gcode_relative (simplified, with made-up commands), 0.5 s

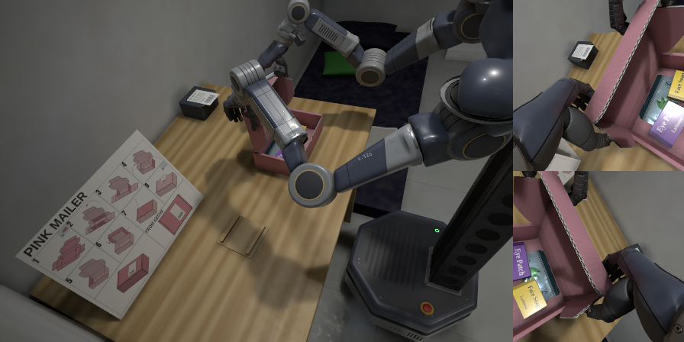R 617 -102 976, -7 -2 -100, 81 58 -7, 52, tips 14 13 124, 21 80 125, 4 80 125, -12 81 122, -27 83 109. L 616 105 977, -7 2 -100, -82 58 7, 53, tips 14 -13 125, 21 -80 126, 4 -80 125, -12 -81 121, -27 -83 109. Base. Camera 200 736 1613, 37 -54 -76, -90 -42 -14

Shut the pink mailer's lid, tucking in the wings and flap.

T1 G91 G1 X-53.8 Y4.1 Z-17.6 A5.9 B-11.8 C4.5 S51.8
T2 G91 G1 X-53.0 Y-3.8 Z-18.1 A-5.8 B-11.5 C-5.2 S51.8
T2 M100 (thumb) 1.3 0.1 -0.1
